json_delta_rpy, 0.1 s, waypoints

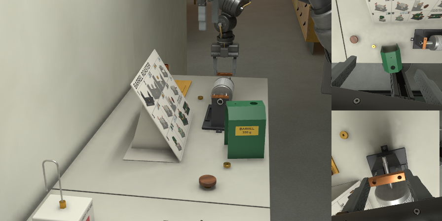R 545 -105 164, 0 0 -100, -97 -23 0, 64. L 474 305 458, 0 0 -100, 0 -100 0, 110. Base. Camera 4 1678 754, 39 -84 -38, -91 -41 -3

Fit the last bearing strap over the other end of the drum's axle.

{"right": {"position": {"x": -0.9, "y": -0.2, "z": -8.3}, "rotation": {"roll": -0.1, "pitch": 0.0, "yaw": 0.0}, "grip": 0.49}, "left": {"position": {"x": 0.5, "y": -0.3, "z": 0.0}}, "base": {"forward": -0.4, "left": 0.0, "turn_left": 0.0}}
